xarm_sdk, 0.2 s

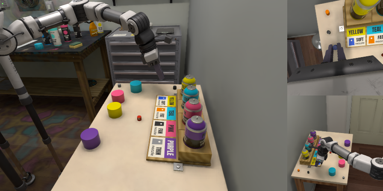R 865 -55 930, 36 -4 -93, -11 -99 0, 14. Camera 766 -722 1248, 3 85 -52, 100 -6 -6
arm.set_servo_cartesian([864.8, -55.2, 930.2, 179.9, -21.4, -6.3])
arm.set_gripper_position(108)

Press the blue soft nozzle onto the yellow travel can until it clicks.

arm.set_servo_cartesian([892.2, -88.4, 961.5, 180.0, -21.5, -7.5])
arm.set_gripper_position(1)
